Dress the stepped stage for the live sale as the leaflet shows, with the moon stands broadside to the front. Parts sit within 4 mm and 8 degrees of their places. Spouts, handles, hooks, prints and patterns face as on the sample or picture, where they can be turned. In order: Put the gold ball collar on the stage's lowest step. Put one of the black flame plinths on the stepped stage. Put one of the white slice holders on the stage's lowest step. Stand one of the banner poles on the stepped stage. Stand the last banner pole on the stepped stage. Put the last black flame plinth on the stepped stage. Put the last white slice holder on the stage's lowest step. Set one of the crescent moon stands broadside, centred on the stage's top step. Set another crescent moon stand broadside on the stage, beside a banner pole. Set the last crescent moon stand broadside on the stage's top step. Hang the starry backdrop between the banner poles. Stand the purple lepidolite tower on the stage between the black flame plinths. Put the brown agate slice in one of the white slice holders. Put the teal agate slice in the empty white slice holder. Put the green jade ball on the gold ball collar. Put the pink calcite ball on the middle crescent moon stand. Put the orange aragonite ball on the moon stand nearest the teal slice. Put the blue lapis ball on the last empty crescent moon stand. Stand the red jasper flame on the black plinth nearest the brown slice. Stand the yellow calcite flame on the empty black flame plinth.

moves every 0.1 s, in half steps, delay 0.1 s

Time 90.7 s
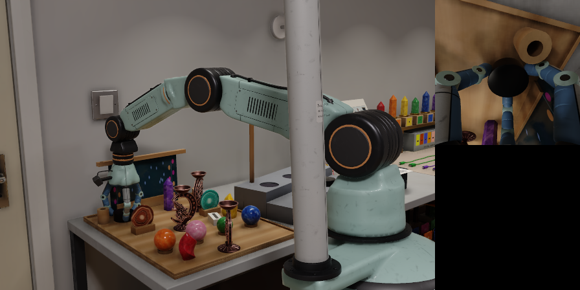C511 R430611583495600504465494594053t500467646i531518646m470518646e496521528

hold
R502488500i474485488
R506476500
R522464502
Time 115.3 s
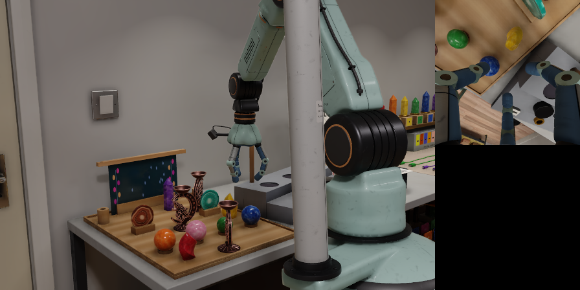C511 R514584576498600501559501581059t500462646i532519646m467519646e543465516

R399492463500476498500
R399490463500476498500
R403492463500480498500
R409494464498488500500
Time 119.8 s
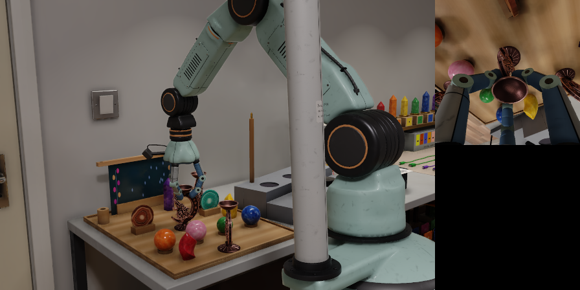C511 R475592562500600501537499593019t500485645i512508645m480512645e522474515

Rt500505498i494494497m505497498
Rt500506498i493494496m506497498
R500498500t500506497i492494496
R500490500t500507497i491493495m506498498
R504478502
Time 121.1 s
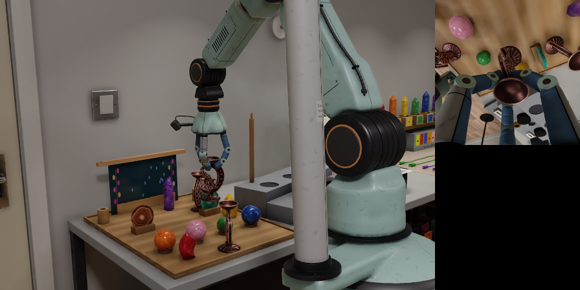C511 R498571569500600501529499596013t500488645i510507645m484509643e541461508

R587462540500492498500
R587468544498492496500
R588474550500492496500
R588482556500492498500
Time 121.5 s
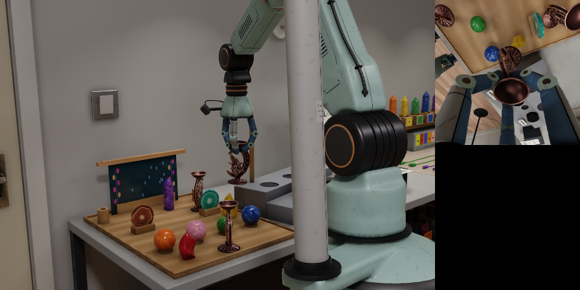C511 R515564576501600501524499597013t500488645i510507645m484510644e547459507

R586490560500492498500
R583496566500490498500
R577502569500490498500
R571510573502492498500
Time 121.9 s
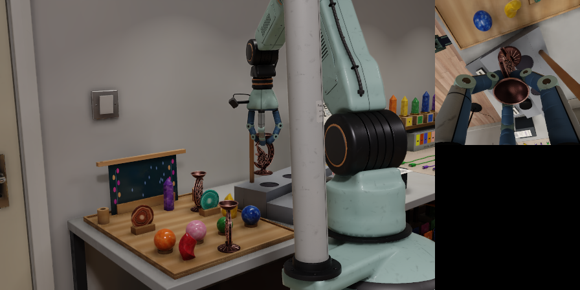C511 R534561590502600500517500599013t500488645i510507645m484510644e552461514

R566516578502492498500t501510495i488489492m511497495
R562520584500492498500
R556524586500492498500
R548526585502494498500
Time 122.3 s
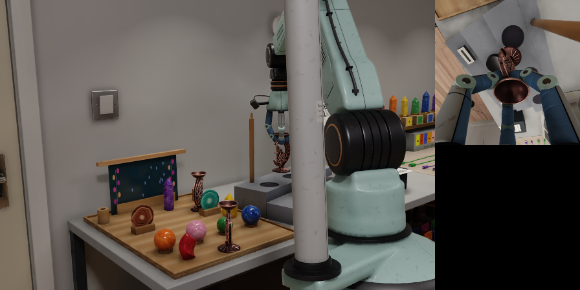C511 R549565606502600500511500599013t500488645i511507645m484510643e556469527

R537524576
R526520560
R515516543
R508512530
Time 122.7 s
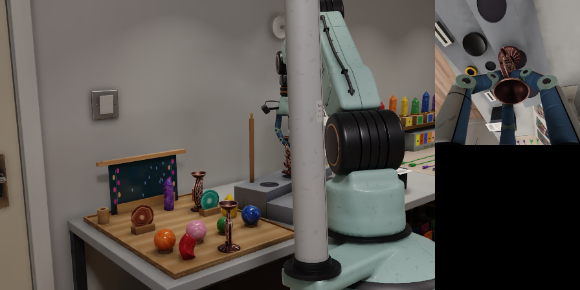C511 R558570624503600500508500600013t500488645i511507645m484510643e560483542

R503506514
R500502504
hold
hold
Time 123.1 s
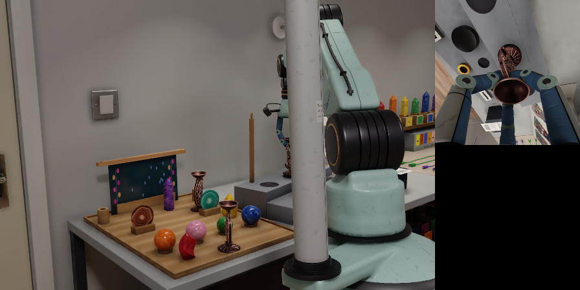C511 R559572627503600500508500600013t500488645i511506645m484510643e560485543

R500500500502500500500
R500502498502502500500
R500504496t501509495m510498495
R500506498t501509495
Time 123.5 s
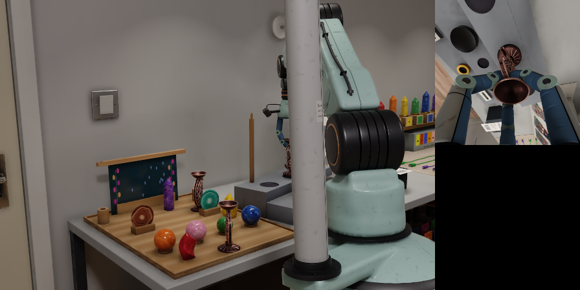C511 R559573627503600501509499600013t500488645i511506645m484510643e560485543

R500508500t501509495
R500510500t501509496
R500510500t501509496
R500510500t501509496
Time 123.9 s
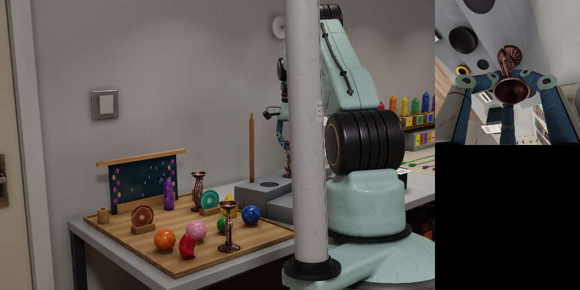C511 R559575627503600501509499600013t500488645i511506645m484510643e560485543

R500506500t501510495m509498496
R500498500t501509495
Rt501509495i488490492
Rt502509495
Rt502509495
Rt502509495
Rt502509495
R500500500t501508496i489491493m508498497
Rt501504498i495496497m504499498
R500500498t500499500i501500500m499500500
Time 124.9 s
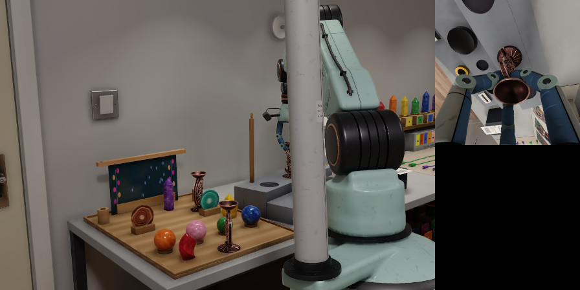C511 R559575627503600501509499600013t500488644i511507645m484510643e560486544

Rt500497500i502501500m498501500
Rt500495500i504502500m496502500
Rt500483501i514508501m487508502
Rt500475501i526514500m473515502
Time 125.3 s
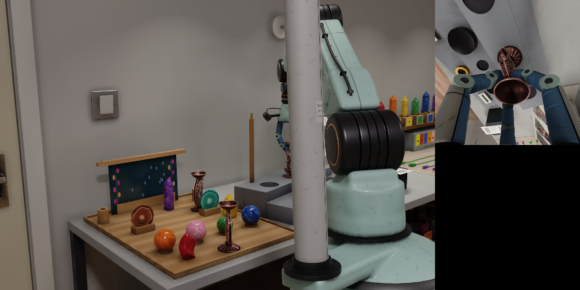C511 R559575627503600501509499600020t500484645i514509645m482511643e560485544

Rt500477501i521511501m479511502
Rt500486501i513507501m490505501
Rm501499501
hold
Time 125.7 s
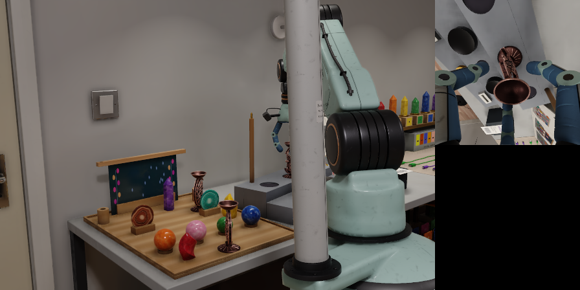C511 R559575627503600501509499600069t500459646i536520646m461523646e560485544

R500492500
R500480500
R500466500
R500454500t500502500i498499500m502499500
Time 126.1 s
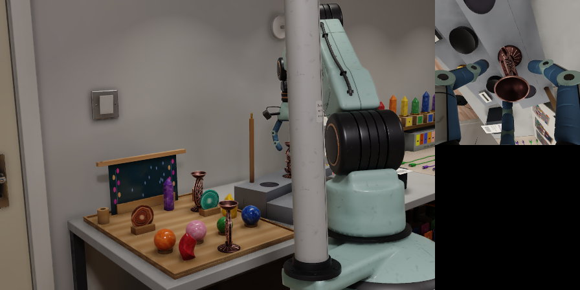C511 R559572626503600501509499600067t500459647i536521647m464521647e560484543

R495462488t500503500i496498499m504498499
R490480471t500501500i499499500m501499500
R480494445500498500500t500504499i495497499m505497499
R473498426500492500500t500501500i499500500m501499500
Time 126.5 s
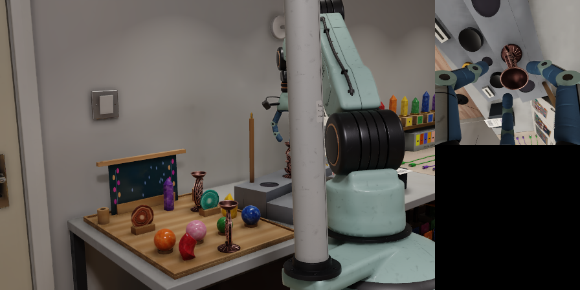C511 R557566622503600501509498600063t500461647i534520646m466520646e559477537

R468500410500486498500t500504499i495498499m504497499
R465500406500484498500t500500501i501501500m499501500
R461502406498482500500
R459506407498482500500
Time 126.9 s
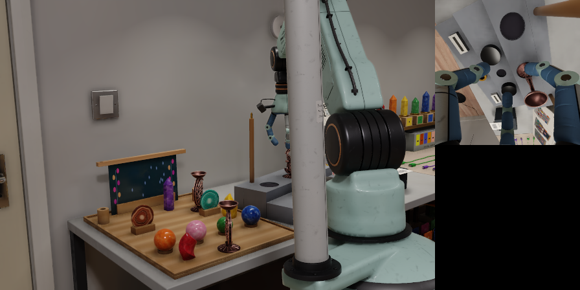C511 R550566603504600503498498600057t500463646i531519646m469518646e556465522

R460508409498482500500t500499500
R456510409498482500500
R452512411498482500500
R450514413498480498500
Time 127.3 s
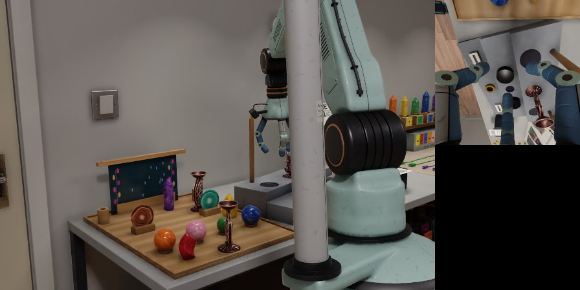C511 R542568585504600503486498599060t500462647i533519646m467519646e554460511

R448516415498480498500
R446518416498482500500
R446518414498482500500
R446518416498482500500
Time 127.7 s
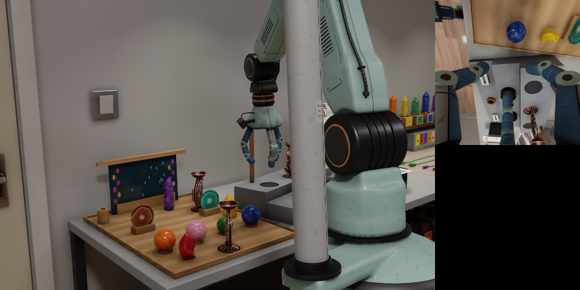C511 R529572564505600503470499595060t500462647i533519646m467519646e552455498

R448518417498482500500
R448518417498482500500
R446516418500480502500
R446518414500480500500
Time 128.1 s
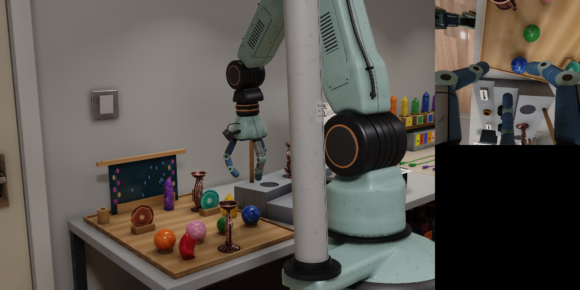C511 R517576545505600503457499590060t500462647i533519646m467519646e550453491

R452518419498482500500
R457518427498484500500
R468514446498490502500
R480510465498496502500
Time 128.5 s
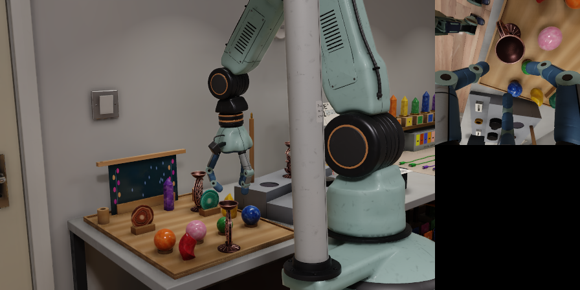C511 R507580528505600504445499584060t500462647i533519646m467519646e548453488

R489506483
hold
R500500500
hold
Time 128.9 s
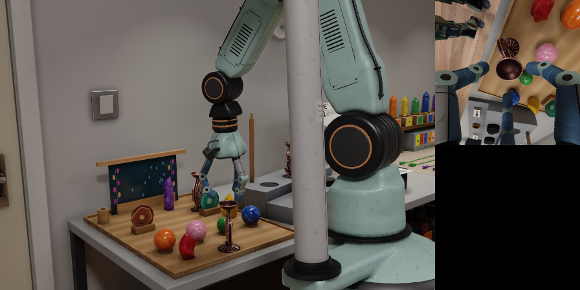C511 R505581525505600504445499583060t500462647i533519646m467519646e547453487

hold
R500504500
R500510500
R500520500
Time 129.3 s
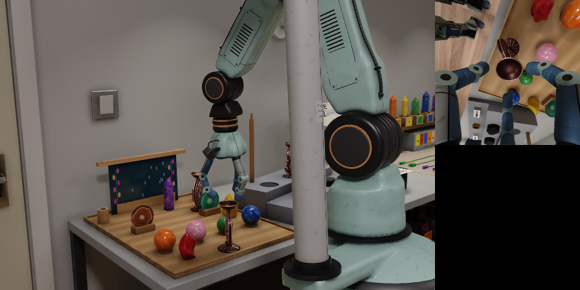C511 R505582525504600504445499583060t500462647i533519646m467519646e546453488

R500532500
R500538498
R500538500
R500532500
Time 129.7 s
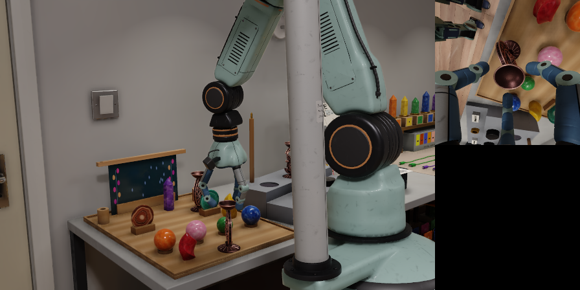C511 R505589525504600504445500583060t500462647i533519646m467519646e541455492

R500520500
R500510500
hold
hold
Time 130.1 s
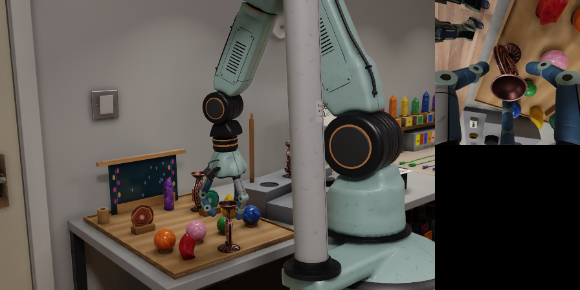C511 R505593525504600504445499583060t500462647i533519646m467519646e539457494

Rt500503500i499499501m501499501
Rt500505500i497498501m503498501
Rt500505500i496498500m504498500
Rt500505500i495497500m505497500
Rt500505500i495497500m505497500
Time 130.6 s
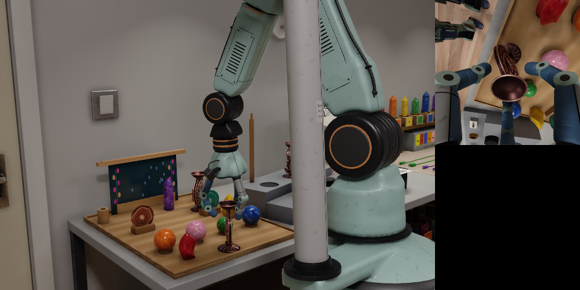C511 R505593525504600504445499583055t500466647i531518647m469518647e539457494

Rt500505500i496497500m504497500
Rt500505500i495497500m505497500
Rt500505500i495497500m505497500
Rt500505500i495497500m505497500
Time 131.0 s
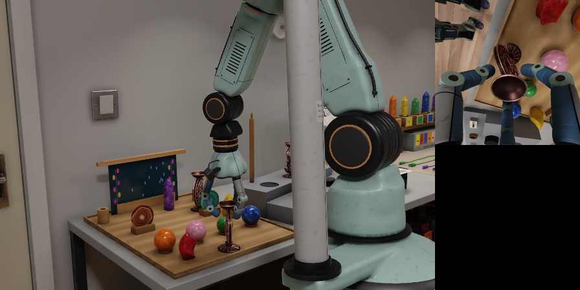C511 R505593525504600504445499583041t500472647i525515647m475514647e539457494

Rt500505500i495497500m505497500
Rt500505500i495497500m505497500
Rt500505500i495497500m505497500
Rt500505500i495497500m505497500
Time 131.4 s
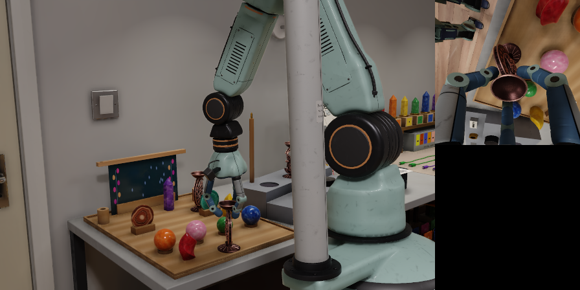C511 R505593525504600504445499583030t500478647i520512647m480512647e539457494

Rt500505500i495497500m505497500
Rt500500499i495497500m505497500
Rt500498500i495497500m505497500
Rt500501500i498499499m502499499
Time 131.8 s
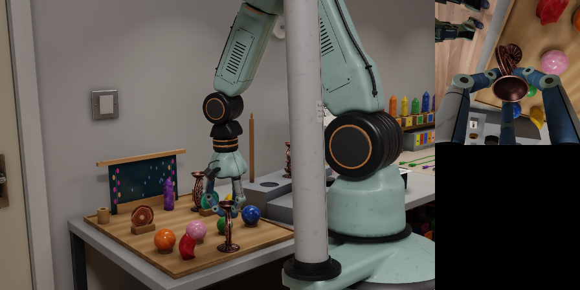C511 R505593525504600504445499583019t500483647i515509647m485509647e539457494

Rt500507498i493496496m507496496
Rt500512495i488493492m513494492
Rt500513494i484491490m517491490
Rt500510495i486492492m515492491
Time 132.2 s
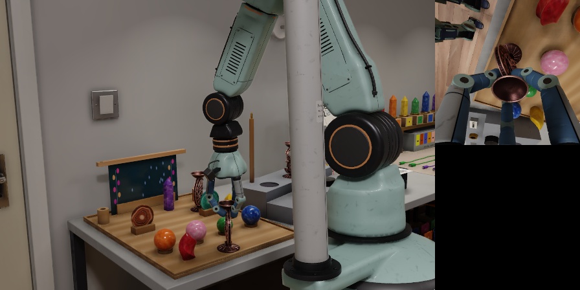C511 R505593525504600504445499583013t500485646i513507646m487507646e539457494

Rt500506498i489495495m511494495
Rm511495495
hold
hold
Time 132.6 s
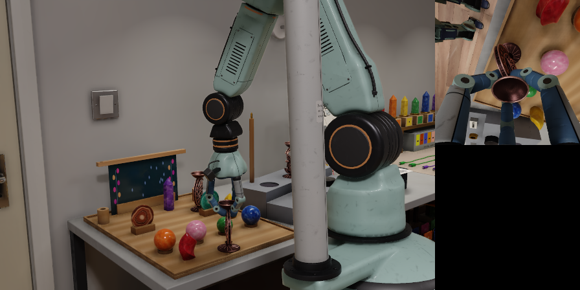C511 R505593525504600504445499583011t500486645i512506645m488506646e539457494

R500488500500498500500
R502480504500496500500
R505478512500488502500
R509478521500478502500
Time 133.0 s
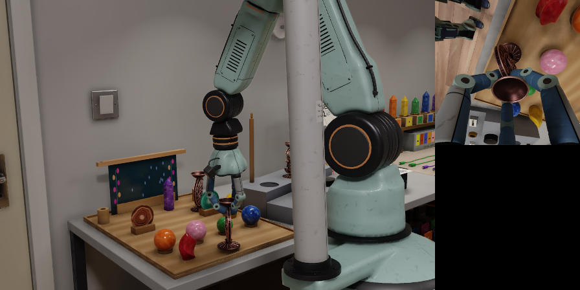C511 R505590526504600504443499582011t500486645i512507645m488506646e541455493

R514476531500470500500t500508496i487494493m514494492
R517476539500466500500t500510495i485493492m515494491
R517476541502462500500t500511495i484493491m517493490
R517476539502462498500t500510495
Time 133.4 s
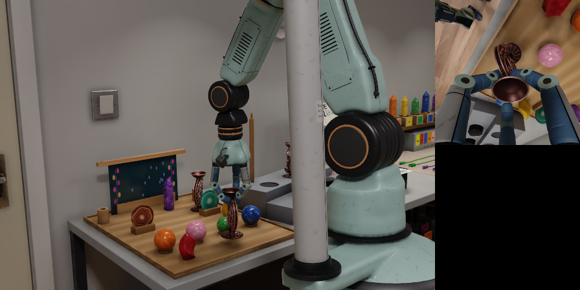C511 R508586532502600504428499569011t500487645i512507645m489506645e545454492

R517476539502462500500m516493491
R517476541502462500500i484492491
R519476541502464500500
R519476539500464500500
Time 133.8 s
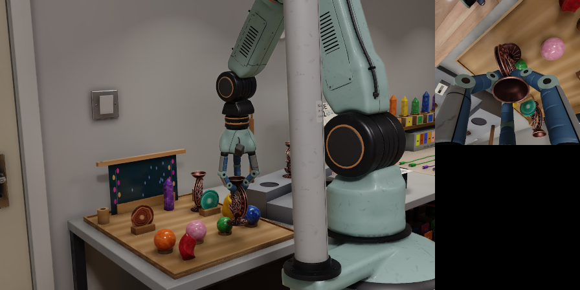C511 R512581540501600506411498545010t500488644i512507645m489506645e548454492

R519476539500462498500
R517476541502462500500
R517478541502462500500
R517478541502462500500
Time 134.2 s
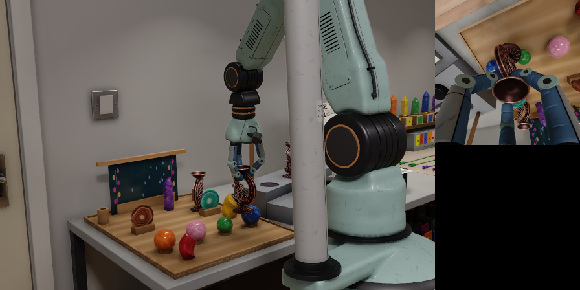C511 R516575550499600506401498515010t500488644i512507645m489506645e551453493

R519478539500464500500
R519478541500464500500
R519480541502462500500i483493491m517494491
R519482543502462500500
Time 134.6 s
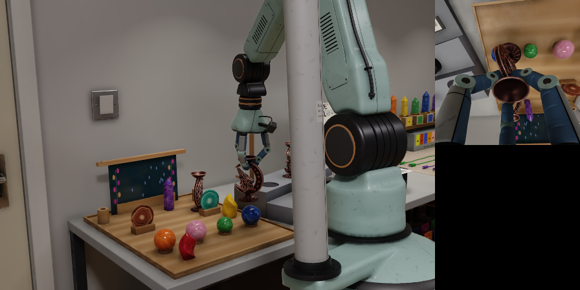C511 R520571558497600506400498491010t500488644i512507645m489506645e552453495

R519484543500462498500
R519488545500462500500
R519492545502464500500
R519496545502464500500
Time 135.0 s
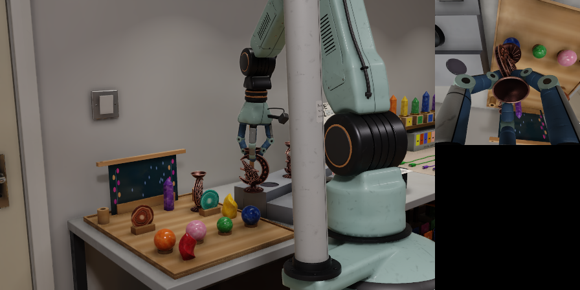C511 R524568569495600505409498459010t500488644i511507645m489506645e553455500

R517500545500462500500
R517504547500462500500
R517506547502462500500
R517506545502464500500
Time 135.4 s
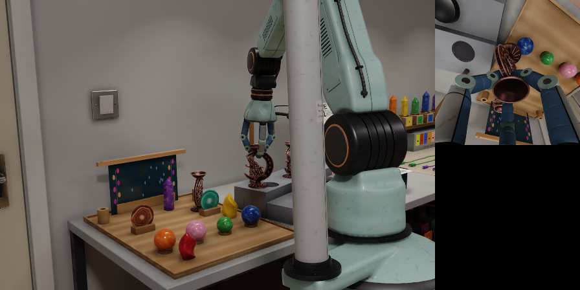C511 R528568578494600504421498438010t500488644i511507645m489506645e553457506

R517506545500464500500
R517506545500462500500i484494491m517495491
R517506547502462500500
R517504547502464500500
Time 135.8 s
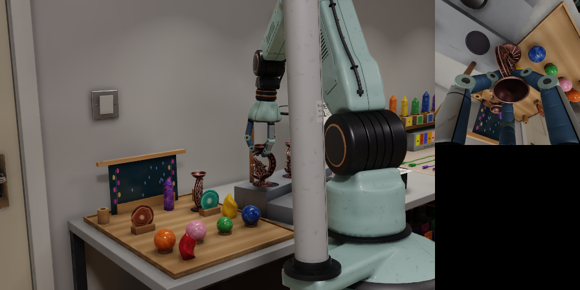C511 R532570589493600502445498417010t500488644i511507645m489507645e553463516

R517504545500464500500
R517504545500464500500
R515504543500464500500
R513504537500468500500
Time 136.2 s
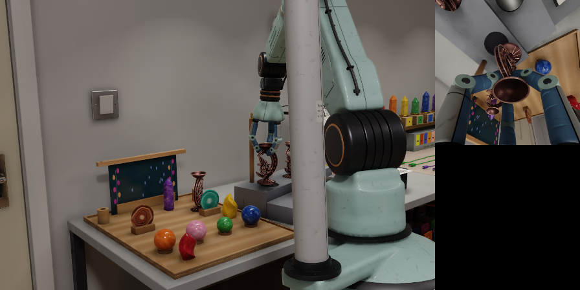C511 R535571598493600500467498406010t500488644i511507645m489507645e553466523

R510504527502478500500
R507504518502488500500
R503502508
hold
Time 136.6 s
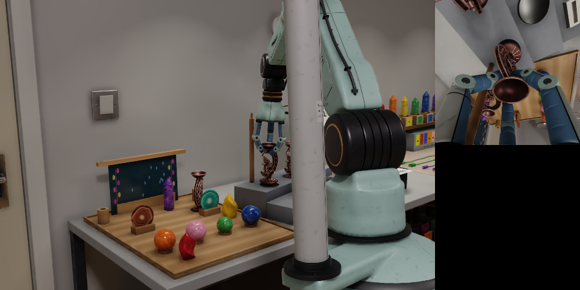C511 R538572604493600499484498401010t500488644i511507645m489507645e554470528

R500498500500500500500
hold
Rt500508496m518495490
R500500502498500500500
R502504504496498500500
